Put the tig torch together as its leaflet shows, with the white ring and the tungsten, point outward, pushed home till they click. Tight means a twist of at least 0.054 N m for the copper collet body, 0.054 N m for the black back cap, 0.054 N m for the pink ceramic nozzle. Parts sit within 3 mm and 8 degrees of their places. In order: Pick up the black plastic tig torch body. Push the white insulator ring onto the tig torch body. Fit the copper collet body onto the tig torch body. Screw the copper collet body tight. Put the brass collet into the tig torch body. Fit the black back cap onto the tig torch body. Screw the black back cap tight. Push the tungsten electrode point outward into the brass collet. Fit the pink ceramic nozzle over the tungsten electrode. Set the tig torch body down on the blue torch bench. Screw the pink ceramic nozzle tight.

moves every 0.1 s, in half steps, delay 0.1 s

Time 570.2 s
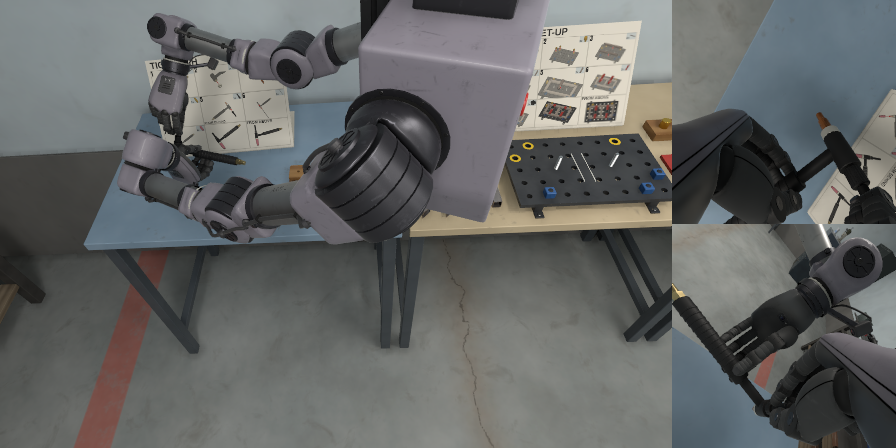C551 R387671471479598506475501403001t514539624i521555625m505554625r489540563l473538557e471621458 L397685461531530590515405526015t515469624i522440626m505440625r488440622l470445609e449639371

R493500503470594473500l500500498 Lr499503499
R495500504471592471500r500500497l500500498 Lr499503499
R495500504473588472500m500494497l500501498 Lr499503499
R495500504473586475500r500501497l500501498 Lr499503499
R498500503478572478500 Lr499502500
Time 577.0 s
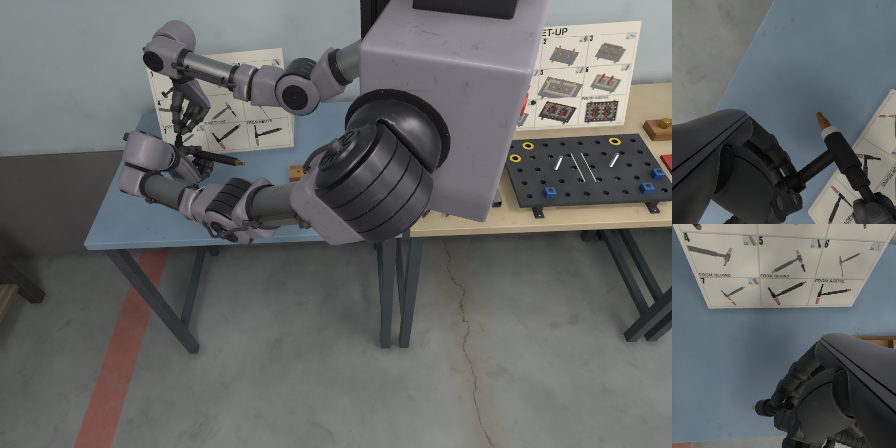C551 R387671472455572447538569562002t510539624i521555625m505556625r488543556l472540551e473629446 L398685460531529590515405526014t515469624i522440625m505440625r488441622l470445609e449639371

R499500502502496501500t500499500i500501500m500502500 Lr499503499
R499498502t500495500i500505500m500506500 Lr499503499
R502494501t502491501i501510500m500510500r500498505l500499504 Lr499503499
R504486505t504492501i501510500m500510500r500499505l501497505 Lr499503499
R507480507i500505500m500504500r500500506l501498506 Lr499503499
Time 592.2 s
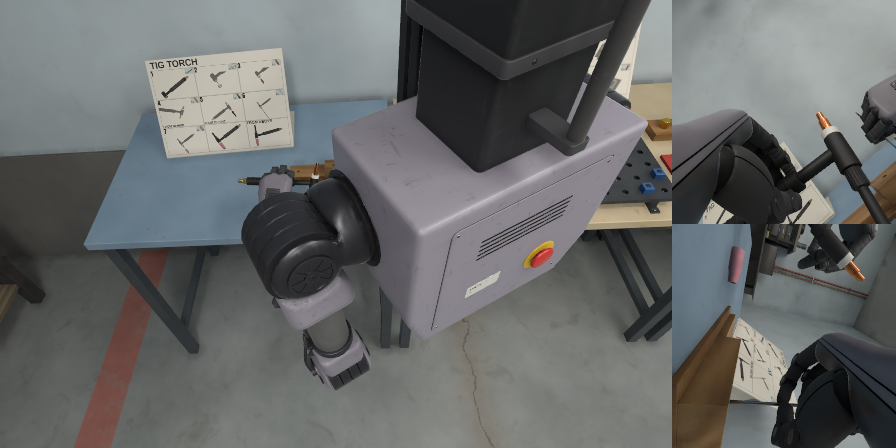C551 R494714492461525588412461472000t516540607i521551608m505543572r489540563l473538557e574688389 L455702449502556583487583445015t515469624i522440626m505440625r488440622l470445609e488689326

Rm500500497l500500498 Lt506462482r499505498
Rm500500497r500500497l500500498 Lr499504499
R500496500m500500497l500500498 Lr499504499
R499480502m500500497r500501497l500501498 Lr499503499
R497464501 Lr499504499
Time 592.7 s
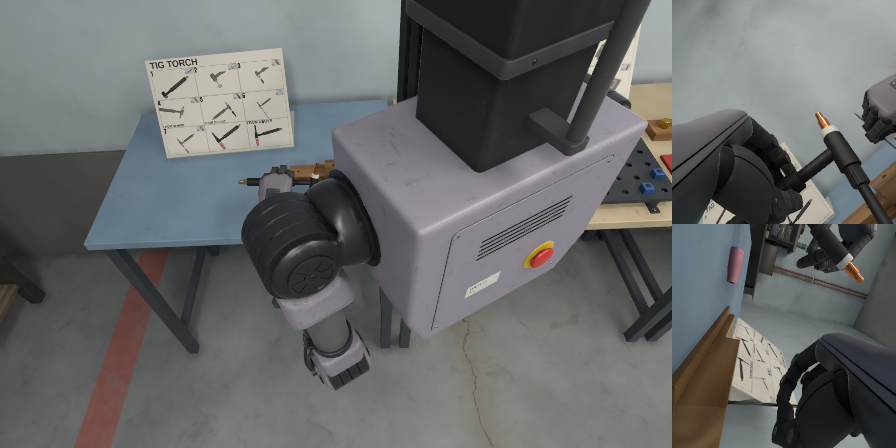C551 R494713492461525588412461472000t515540608i521551609m505543567r489540559l473538554e574688389 L455702449502556583487583445015t516469624i522440626m505440625r488441622l470445609e488689326

R498454499i500495497m500500497r500501498l500501498 Lr499504499
R498450499499498502500t501503498i500497498m500501498r500501499 Lr499504499
R492446494494494508500m500501500r500501501l500501500 Lr499504498
R482446488489488517500 Lr499504498
R470442476482478527500t501503499m500500502r500500502l500500501 Lr499504499
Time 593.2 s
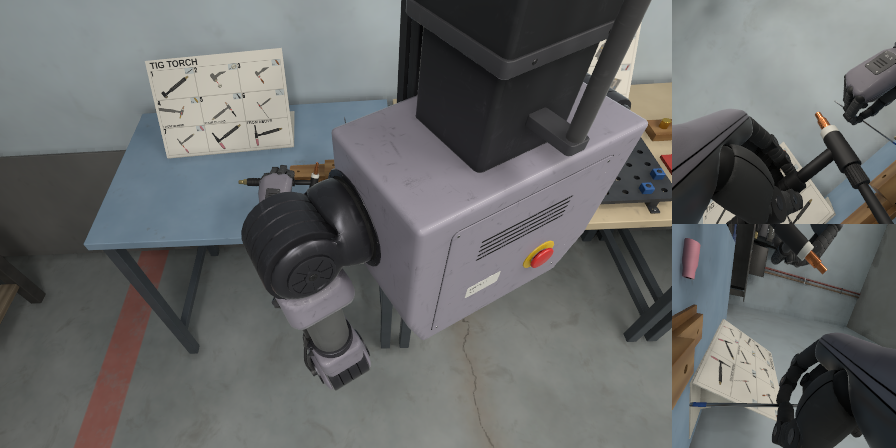C551 R493700491456526586415456471000t515540607i521551609m505544564r488542558l472539553e572688386 L455702449502556583487583445015t516469624i522440626m505440625r488441622l470445609e488689326

R463438466476470537500 Lr499503499
R464426457471462543500 Lr499503499
R469418453473458545500 Lr499504499
R479418452477458542500 Lr499504499
R486426455481462536500 Lr499504499
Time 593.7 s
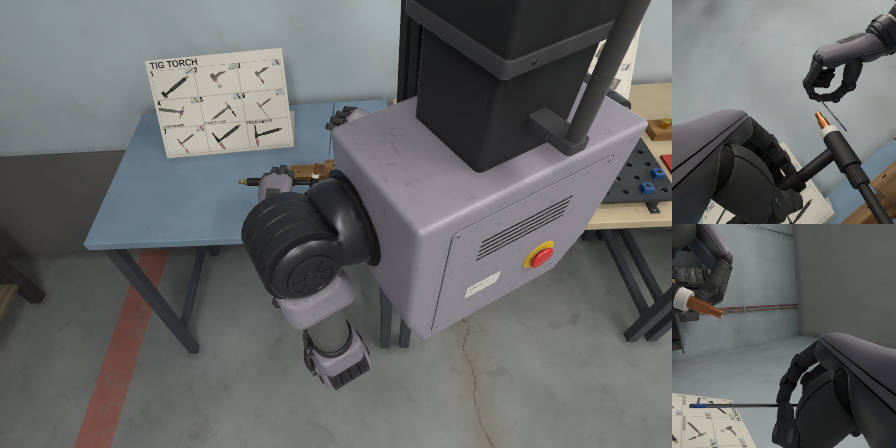C551 R482680479424522561448423463000t515540608i521551609m505544566r488542559l472539553e574688391 L455702449502556583487583445015t516469624i522440626m505440625r488441622l470445609e488689326

R490448460486468529500 Lr499504498
R493474464490478519500 Lt504462482r499505498
R492502473495488511500 Lr499504498
R492518480 Lr499504499
R495516489 Lr499504499
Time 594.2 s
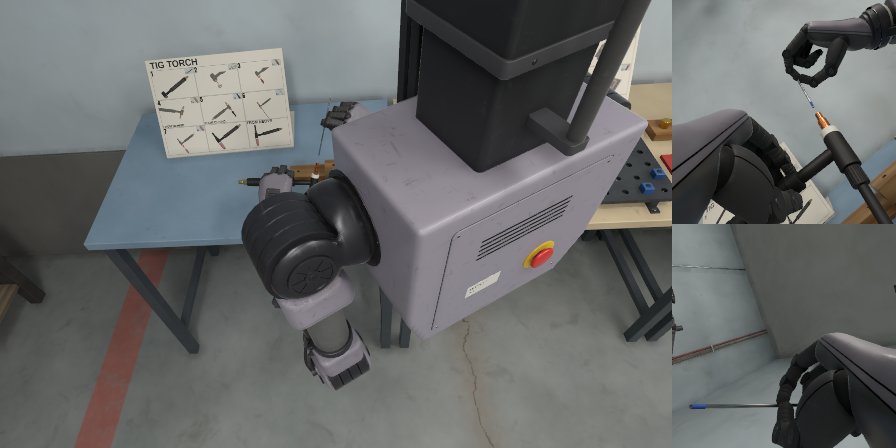C551 R479672469410511542472411463000t515540608i521551609m505544566r488542559l472539553e575687394 L455702449502556583487582445015t516469624i522440626m505440625r488441622l470445609e488689326

Lr499504499
Lr499504498
Lr499505498
Lr499504498
R498502499499498497500 Lr499504499
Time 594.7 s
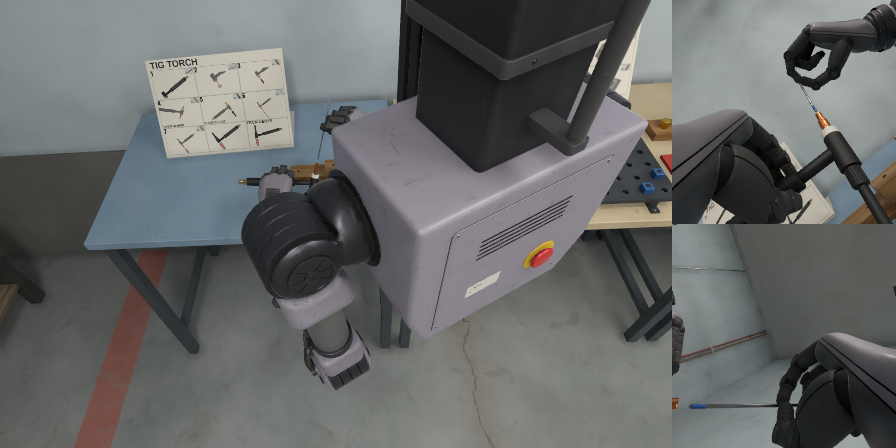C551 R479673468410511541472411463000t515540608i521551609m505544566r488542559l472539553e574688393 L455702449502556583487583445015t515469624i522440626m505440625r488441622l470445609e488689326

R496504495498498496500 Lr499504499
R496506495 Lr499504499
R498506496
R499504497 Lr499504498
Lr499504498
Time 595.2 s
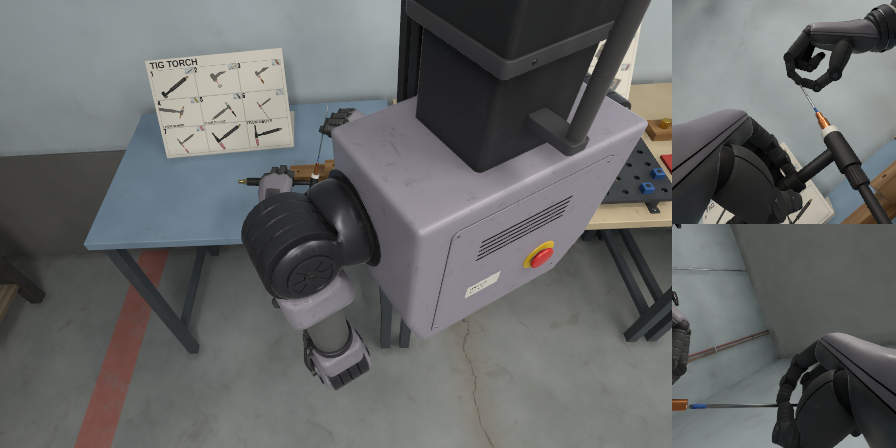C551 R478675467410513541471411464000t515540608i521551609m505544566r488542559l472539553e574688392 L455702449502556583487583445015t515469624i522440626m505440625r488441622l470445609e488689326

R498500499 Lr499504499
R497500501 Lr499503499
R499502502 Lr499504499
R502502501
hold
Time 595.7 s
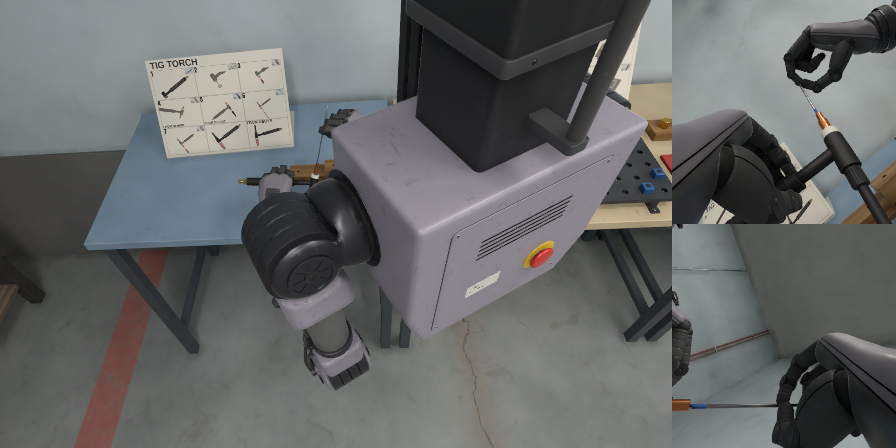C551 R478675467410513541471411464000t515540608i521551609m505544566r488542559l472539553e573688392 L455702449502556583487583445015t515469624i522440626m505440625r488441622l470445609e488689326

R501500498
hold
R499498497
R498500499
hold
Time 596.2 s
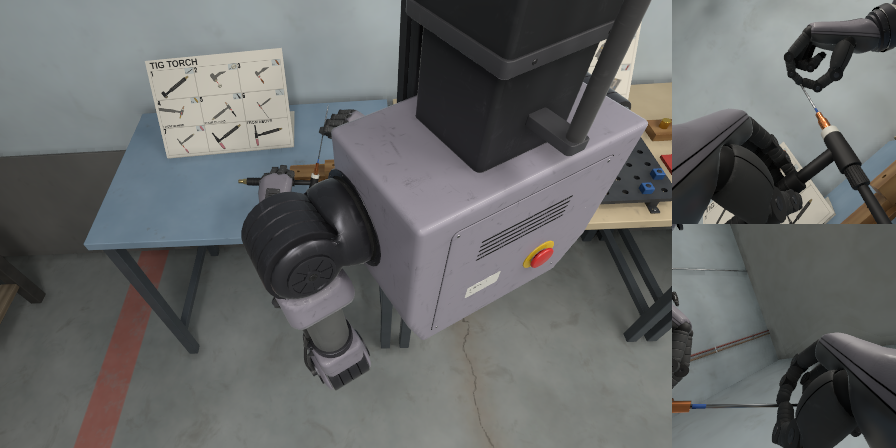C551 R478675466409513541471411464000t515540608i521551609m505544566r488542559l472539553e574688391 L455702449502556583487583445015t515469624i522440626m505440625r488441622l470445609e488689326

R498504499
R498506499
R499504497
Li498522490r499504498
R500500500 Lr499504498
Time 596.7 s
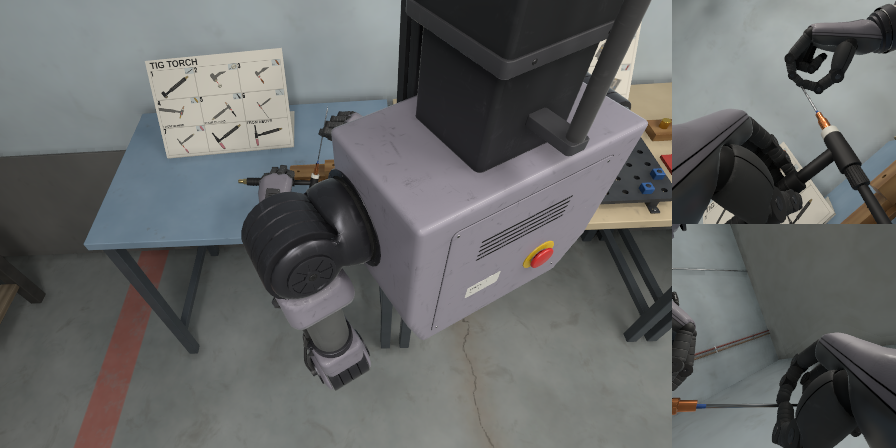C551 R478676466409513541471411464000t515540608i521551609m505544566r488542559l472539553e573688391 L455702449502556583487583445015t515469624i522440626m505440625r488441622l470445609e488689326

Lr499504499
Lr499503499
R498506499 Lr499503499
R497512493 Lt505462481r499504499
R495516489 Lr499504499
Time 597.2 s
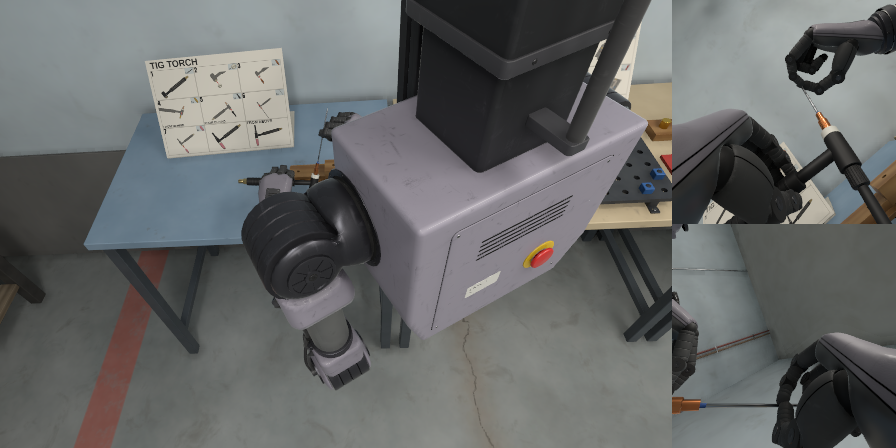C551 R478677466410513541471411464000t515540608i521551609m505544566r488542559l472539553e573688391 L455702449502556583487583445015t515469624i522440626m505440625r488441622l470445609e488689326

R493520488 Lr499504499
R493524486 Lr499504498
R493526486 Lr499504498
R493526486 Lr499504499
R493524486 Lr499503499
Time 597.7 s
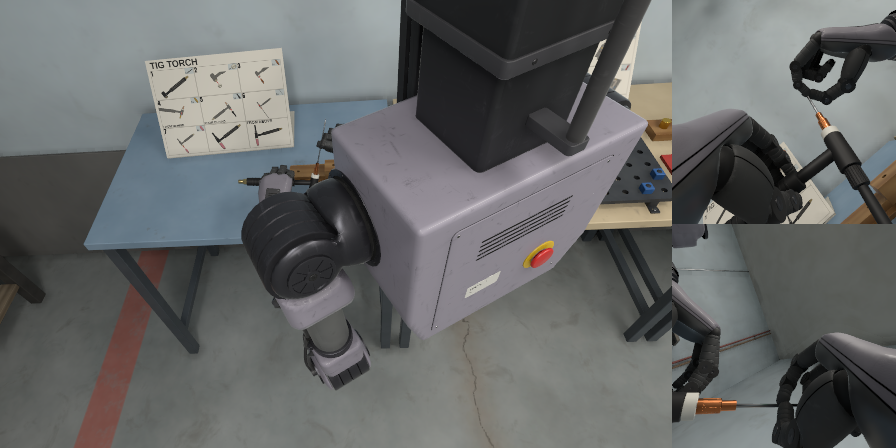C551 R476683462410513541471411464000t515540608i521551609m505544566r488542559l472539553e572688388 L455702449502556583487583445015t515469624i522440626m505440625r488441621l470445609e488689326

R493520488 Lr499504499
R494516491
R497512493498498499500
R499510494
R499506497500500500500
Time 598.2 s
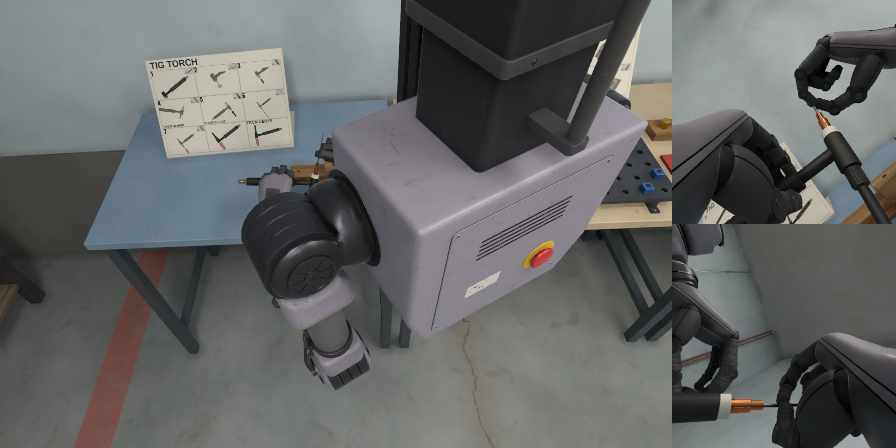C551 R474688459409513540471411464000t515540608i521551609m505544566r488542559l472539553e571688386 L455702449502556583487583445015t515469624i522440626m505440625r488441622l470445609e488689326

hold
hold
Rt501502499m500500501l500500501
Rt500501500i500499500l500500501
Rt500499500i500501500m500500499l500500499
Rm500500499l500500499
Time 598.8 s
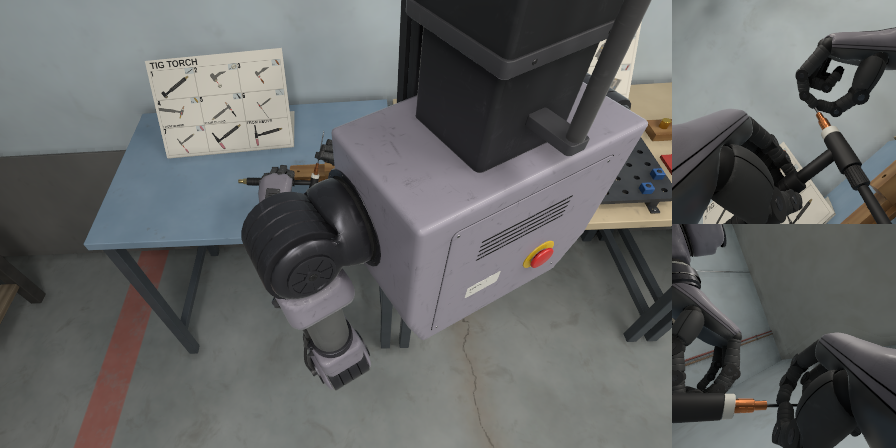C551 R474689459409513540471411464000t515540608i521551609m505544567r488542559l473539554e571688386 L455702449502556583487582445015t515469624i522440626m505440625r488441622l470445609e488689326

Rt500499500i500501500
Rt500498500i500502500
Rt500496500i500504500
Rt500493500i501508500m500500503r500499502l500499502
Rt500492500i501509500m500499505r500499504l500499504
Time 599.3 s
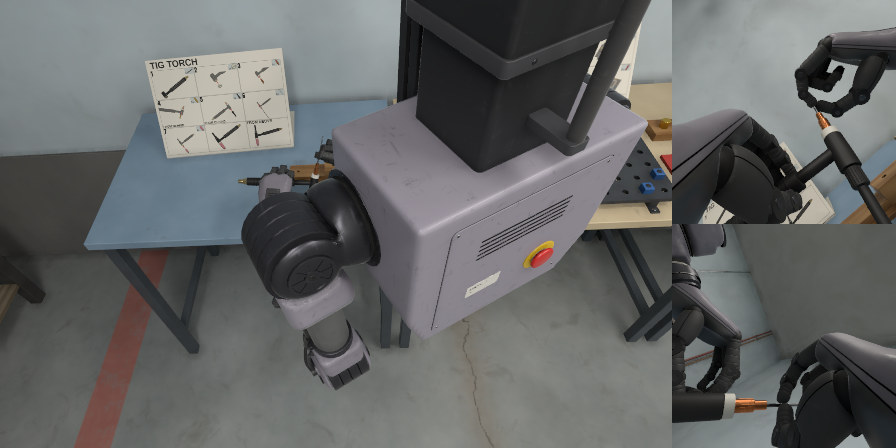C551 R474688459409513540471411464000t515538608i521554609m505544566r488542559l472539553e571688386 L455702449502556583487583445015t515469624i522440626m505440625r488441622l470445609e488689326

Rm500500506r500499505l500499505
Rm500500505r500499504l500499504
Rr500499503
Rm500500502
Rl500500501
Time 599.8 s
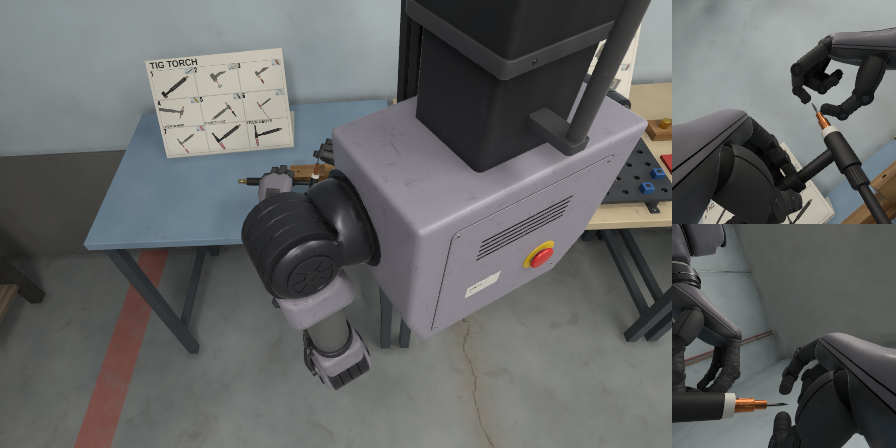C551 R474688459409513540471411464008t515530608i522563609m505544573r489540565l473537559e571688386 L455702449502556583487583445015t515469624i522440625m505440625r488441622l470445609e488689326

R499502502
hold
R500500500
R504500498
R507498497
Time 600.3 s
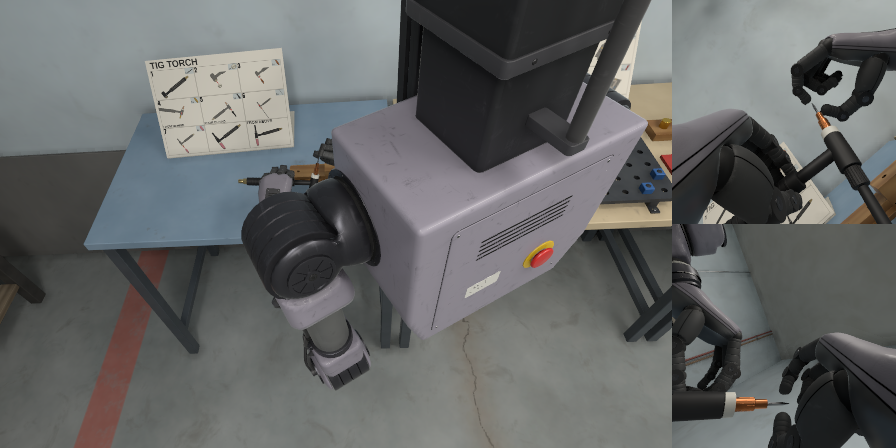C551 R474689459409513540471411464009t515530608i522563609m505544574r489540566l473538560e571688386 L455702449502556583487583445015t515469624i522440625m505440625r488441622l470445609e488689326

R513498494
R523496491
R533496486
R540494483
R538494482
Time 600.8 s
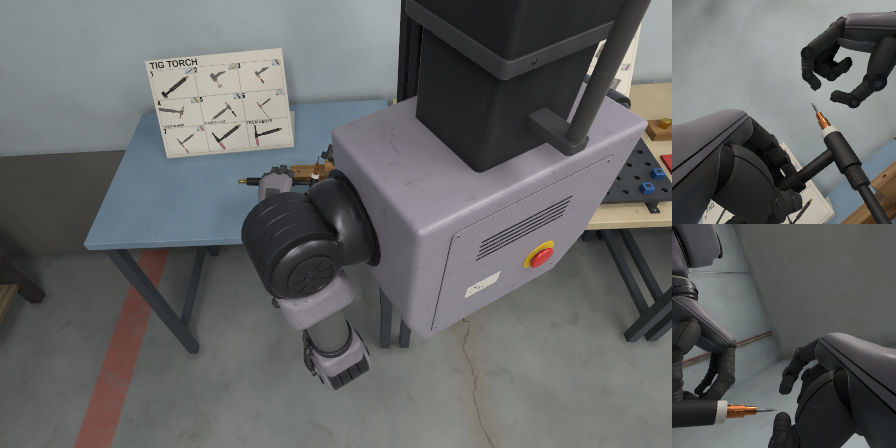C551 R481688456409513540471411464009t515530608i522563609m505544574r489540566l473538560e576689384 L455702449502556583487583445015t515469624i522440625m505440625r488441622l470445609e488689326

R530496487
R516498494
R506500499
hold
hold
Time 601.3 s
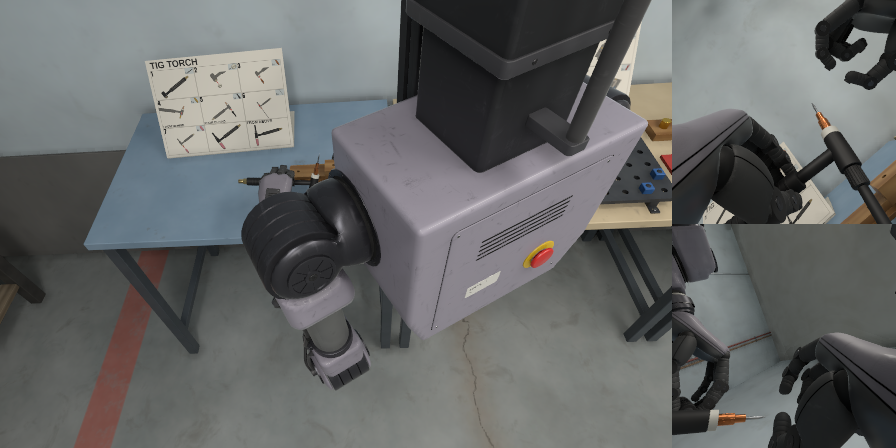C551 R486687454409513540471411464009t515530608i522563609m505544574r489540566l473538560e583689381 L455702449502556583487583445015t515469624i522440625m505440625r488441622l470445609e488689326

B500500501
B501499508
Lr499504498 B503498521
Lr499504498 B504496536
Lr499504499 B506495549
Lr499503499 B507494559
